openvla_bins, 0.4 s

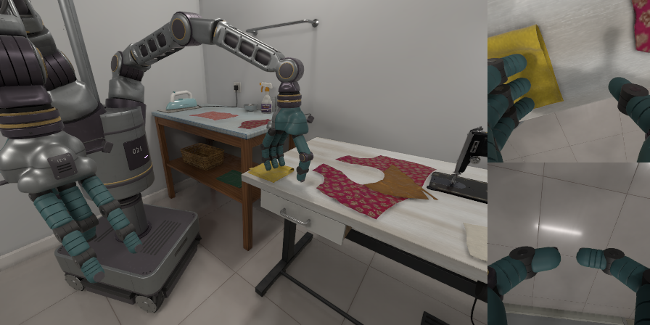R -371 160 485, 2 92 39, 85 19 -49, 20, tips 0 -26 208, 37 164 206, 0 23 211, -37 164 206. L 167 20 846, 4 93 37, 51 30 -81, 118, tips 0 76 232, 37 -72 235, 0 -71 235, -37 -70 235. Camera 514, -2 -92 -39

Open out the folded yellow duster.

128 128 128 128 128 128 26 128 128 128 128 128 128 128 128 128 128 128 128 118 121 132 130 167 144 114 128 121 128 128 141 128 128 140 128 128 140 128
